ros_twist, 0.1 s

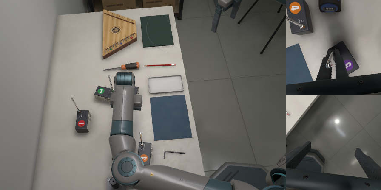R 720 -335 212, 0 0 -100, 0 -100 0, 128. L 666 330 70, -15 17 -97, 74 68 1, 9. Camera 228 550 1126, 41 -30 -86, -64 -77 -4

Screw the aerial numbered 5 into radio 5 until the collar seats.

right_twist: {linear: {x: 0.000, y: 0.000, z: 0.000}, angular: {x: 0.00, y: 0.00, z: 0.00}}
right_gripper: {position: 0.128}
left_twist: {linear: {x: -0.017, y: 0.000, z: 0.000}, angular: {x: 0.00, y: -0.01, z: -2.09}}
left_gripper: {position: 0.000}
